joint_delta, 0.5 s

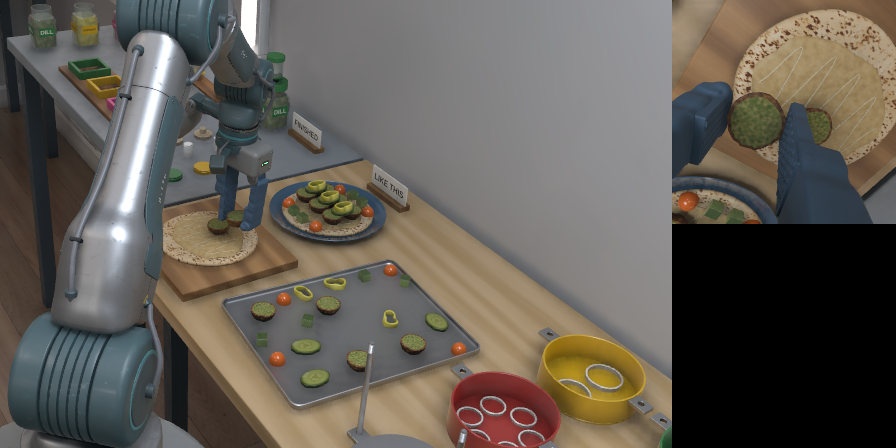R joints -28 36 92 6 50 21, 550 299 92, -1 8 -100, -6 99 8, 37. Torso joints 167. Base. Camera -392 -594 868, 70 50 -52, 62 -78 9

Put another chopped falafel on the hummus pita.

R429528476498491552497 B500500500
